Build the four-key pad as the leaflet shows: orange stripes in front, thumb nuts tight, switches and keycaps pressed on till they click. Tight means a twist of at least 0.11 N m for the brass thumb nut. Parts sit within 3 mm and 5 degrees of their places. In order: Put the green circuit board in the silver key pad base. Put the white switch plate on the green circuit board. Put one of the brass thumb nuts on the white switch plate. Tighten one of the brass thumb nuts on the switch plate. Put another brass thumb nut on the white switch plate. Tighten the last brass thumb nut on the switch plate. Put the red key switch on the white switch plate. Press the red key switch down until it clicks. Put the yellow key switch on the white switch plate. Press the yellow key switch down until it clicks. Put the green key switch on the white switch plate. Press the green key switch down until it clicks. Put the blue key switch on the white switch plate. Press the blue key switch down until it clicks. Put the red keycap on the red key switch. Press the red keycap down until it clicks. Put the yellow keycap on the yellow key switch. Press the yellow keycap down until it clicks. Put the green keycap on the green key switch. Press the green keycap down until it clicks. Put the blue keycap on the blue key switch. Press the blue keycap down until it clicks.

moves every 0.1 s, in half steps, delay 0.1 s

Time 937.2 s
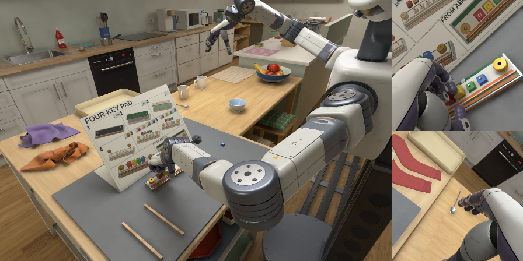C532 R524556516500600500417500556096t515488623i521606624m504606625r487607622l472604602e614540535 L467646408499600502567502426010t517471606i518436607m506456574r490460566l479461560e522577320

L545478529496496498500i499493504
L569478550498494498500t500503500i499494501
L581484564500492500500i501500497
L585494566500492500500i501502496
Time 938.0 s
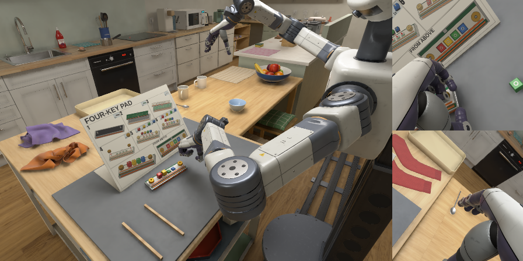C532 R524556516500600500417500556096t515488623i521606624m504606625r487607622l472604602e614540535 L495642428500600500574500433016t517475606i517431608m506456574r490460566l479461560e517580328

L572514557500492500500
L554526540
L529534524500498498500
L511530507
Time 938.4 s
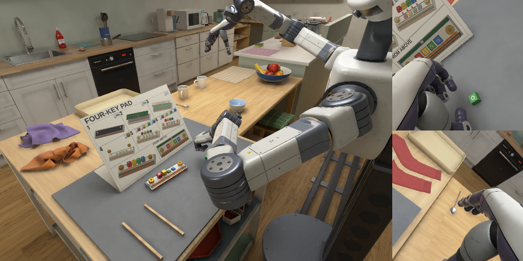C532 R524556516500600500417500556096t515488623i521606624m504606625r487607622l472604602e614540535 L508645438500600500577500436016t517475606i517431608m506456574r490460566l479461560e513587339

hold
hold
L500502500
hold
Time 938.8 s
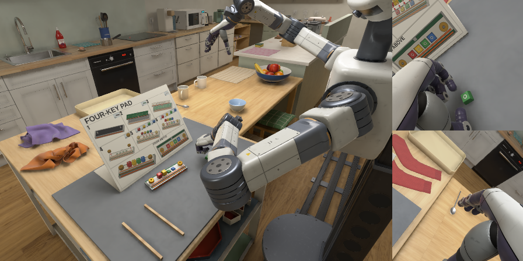C532 R524556516500600500417500556096t515488623i521606624m504606625r487607622l472604602e614540535 L509648439500600500577500436016t517475606i517431608m506456574r490460566l479461560e513590341

L498504502
L495512507
L492524515
L492532513
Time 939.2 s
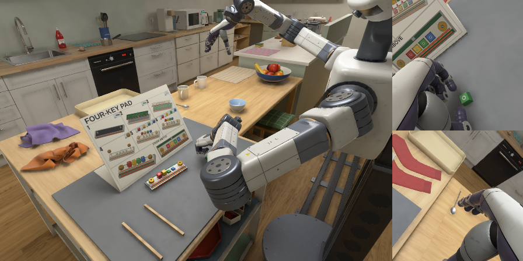C532 R524556516500600500417500556096t515488623i521606624m504606625r487607622l472604602e614540535 L508650440500600500577500436016t517475606i517431608m506456574r490460566l479461560e513590341

L495532505
L500520500
hold
hold
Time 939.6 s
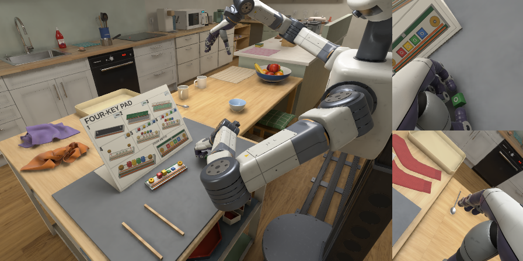C532 R524556516500600500417500556096t515488623i521606624m504606625r487607622l472604602e614540535 L507655441500600500577500436016t517475606i517431608m506456574r490460566l479461560e514593343

Lt500496500i500505500
hold
Lt500496500
Li501505500
Lt500498500i501505500
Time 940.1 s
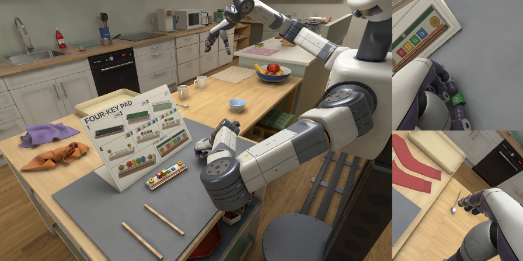C532 R524556516500600500417500556096t515488623i521606624m504606625r487607622l472604602e614540535 L507655441500600500577500436010t517471606i517435608m506456574r490460566l479461560e514593343

Lt500498500i501505500
Lt500497500i500505500
Lt500497500i500505500
Lt500500499i500502499
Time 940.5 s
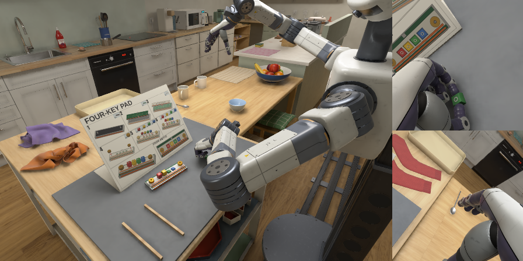C532 R524556516500600500417500556096t515488623i521606624m504606625r487607622l472604602e614540535 L507655441500600500577500436006t517469607i518440609m506456574r490460566l479461560e514593343

Lt501497498i501504497m500500497r500500497l501499498
hold
L500502500t501495498i501505498m500500497r500500497l501500497
Lt500496498m500500497r500500497l500500497
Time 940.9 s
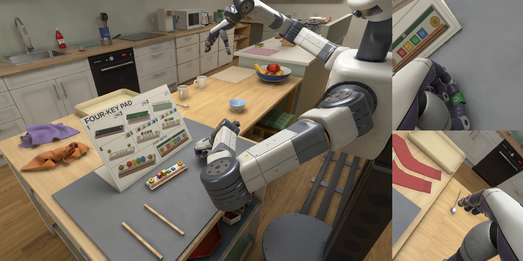C532 R524556516500600500417500556096t515488623i521606624m504606625r487607622l472604602e614540535 L507655441500600500577500436005t518469607i518440608m506456572r490460564l479460558e514593343

Lm500500497r500500497
Lm500500497r500500497l500500498
Li501506497m500500497r500499497l500499498
L500492500
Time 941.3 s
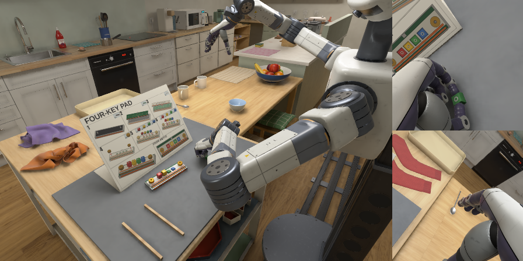C532 R524556516500600500417500556096t515488623i521606624m504606625r487607622l472604602e614540535 L507655441500600500577500436005t518468607i518440609m506456568r491460560l479461555e514593343

L500474500m500500497l500499498
L491452495e493468493
L478438485500502502500m500499498r499499499l500499499e494458481
L457442473500504500500
